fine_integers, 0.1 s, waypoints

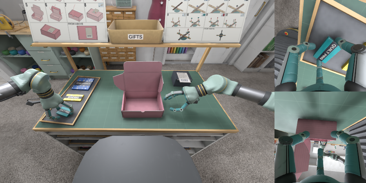R 467 -184 84, 6 79 -61, -90 32 31, 66, tips 0 -41 146, 36 21 147, -35 20 147. L 419 439 30, -10 2 -99, 69 72 -5, 67, tips 0 53 147, 20 -12 144, -40 -28 147. Base. Head 0 46. Camera 105 1 545, 69 0 -72, 0 -100 0
46734,-18408,8446,-12558,20900,9678,6609,0,-4115,14632,3560,2061,14681,-3537,2044,14695,41881,43882,2968,-11383,-28199,237,6739,0,5328,14667,1957,-1172,14352,-4047,-2762,14679,0,0,0,8,8030

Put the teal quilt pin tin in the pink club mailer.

46743,-18514,8551,-12561,20904,9672,6588,0,-4156,14657,3592,2040,14614,-3531,2037,14635,41892,43866,4159,-11384,-28203,236,5090,0,4094,14581,1992,-1078,14328,-3125,-1077,14449,-50,-9,0,18,8029
